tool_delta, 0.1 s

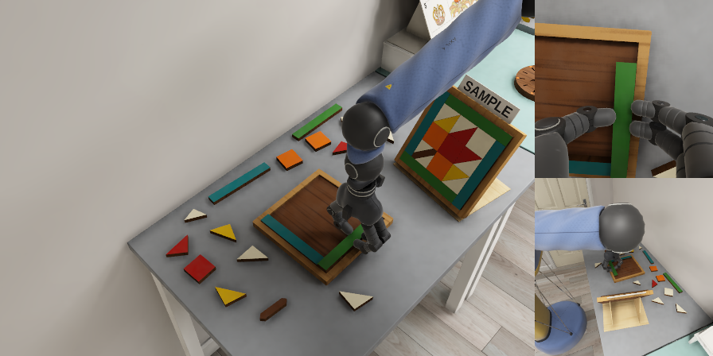R 149 1016 717, 0 100 2, 70 1 -72, 19, tips 0 -22 160, 15 19 160, -15 19 160. Base. Camera 1045, -4 74 67, 100 6 0

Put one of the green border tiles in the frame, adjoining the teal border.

R499501503500500500485t500504497i500498500m500495498
